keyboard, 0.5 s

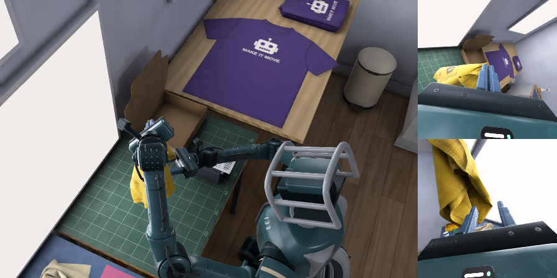R -86 1327 885, -81 -34 -47, -50 0 87, 44. L -100 953 771, -9 50 86, 77 -51 38, 2. Base. Camera 1579, 5 79 61, 100 -6 0

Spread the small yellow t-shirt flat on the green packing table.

R> a15 r6 s9 L> x2
